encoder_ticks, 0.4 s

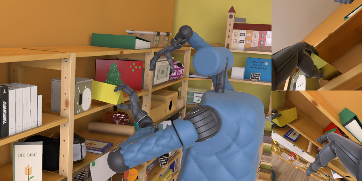R joints 147 54 -93 111 106 -98 58, 360 -243 416, 0 0 -100, 100 0 0, 96, tips 17 -13 122, 29 106 124, 6 107 125, -18 107 121. L joints 59 21 -81 122 -71 -85 77, 470 26 301, 99 1 13, 13 2 -99, 60, tips 16 -5 124, 27 -81 125, 6 -81 125, -15 -75 121. Torso joints 735. Camera -234 1415 594, 40 -90 -17, -91 -41 6
3722,2661,988,3315,3253,935,2712,96,17,-13,122,29,106,124,6,107,125,-18,107,121,2715,2291,1122,3431,1237,1082,2921,60,16,-5,124,27,-81,125,6,-81,125,-15,-75,121,735

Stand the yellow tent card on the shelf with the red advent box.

3723,2660,989,3314,3254,934,2712,96,17,-13,122,29,106,124,6,107,125,-18,107,121,2717,2280,1146,3381,1295,1100,2950,45,17,-21,123,26,-72,124,6,-74,124,-15,-75,121,735
